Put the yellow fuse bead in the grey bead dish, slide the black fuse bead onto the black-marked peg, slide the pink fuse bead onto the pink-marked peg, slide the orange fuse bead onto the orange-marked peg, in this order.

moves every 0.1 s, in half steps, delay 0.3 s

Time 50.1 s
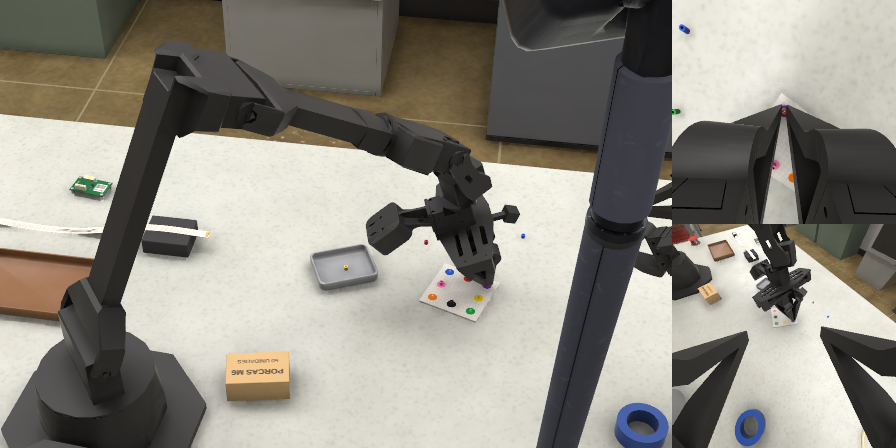C541 R568695468435556552562500578066 L542741495530595502504501400004

L468426495
L442442485
L425460479
L424470481
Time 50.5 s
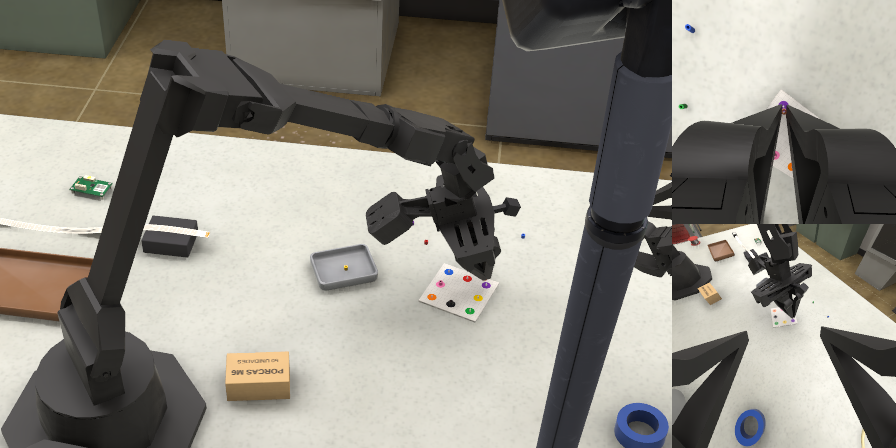C541 R568695468435556552562500578066 L541736495528596501504500400004

L439476488
L460480494
L479490500
L491498503
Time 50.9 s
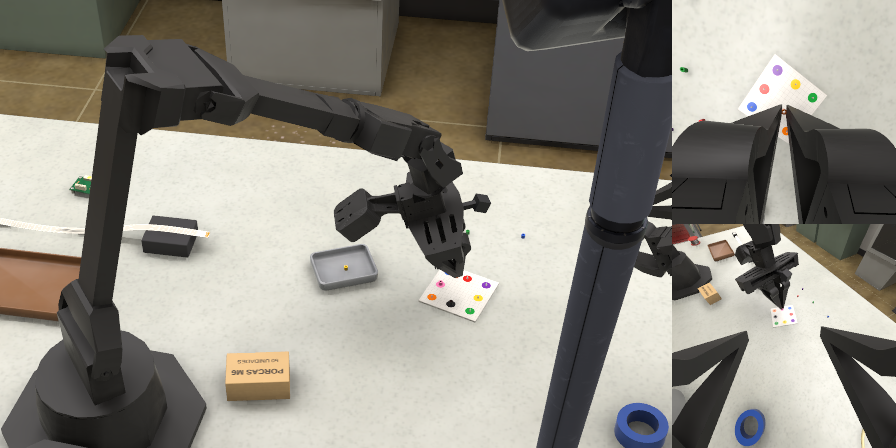C541 R568695468435556552562500578066 L529734491528596501504500400004

L499502504
L501504504
L503506503
L503508503
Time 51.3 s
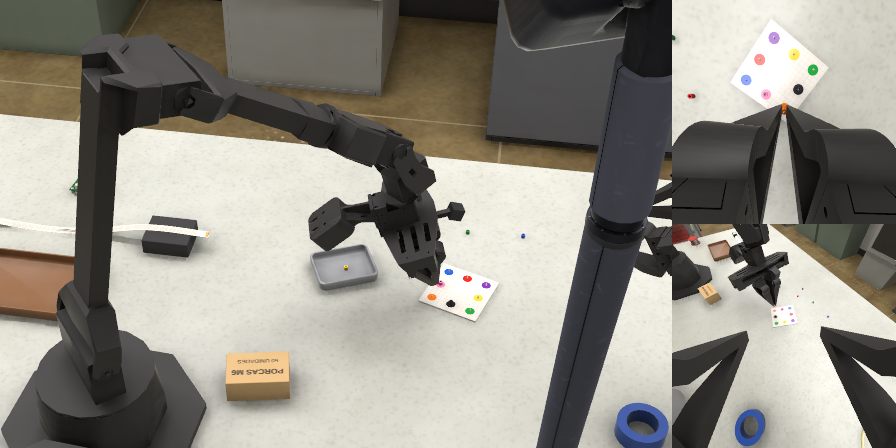C541 R568695468435556552562500578066 L524737491529596501504500400004

L501508502
hold
hold
hold
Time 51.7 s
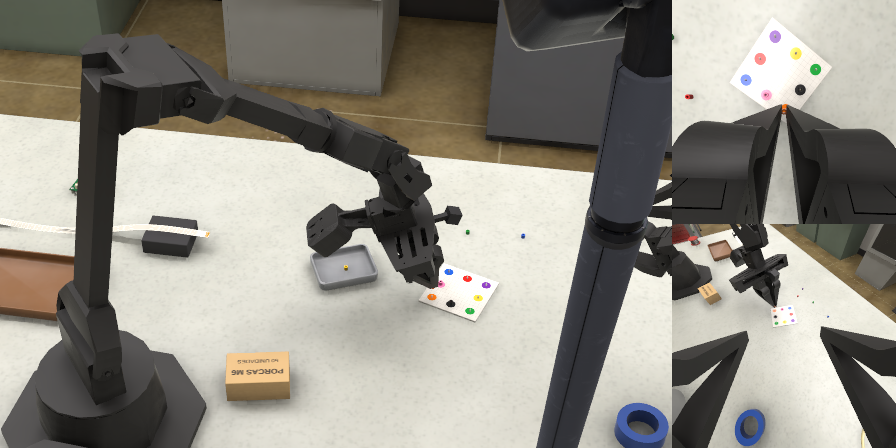C541 R568695468435556552562500578066 L525738491531595503504502400004

L499500502
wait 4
L504500501
L508502500
L511500499
hold
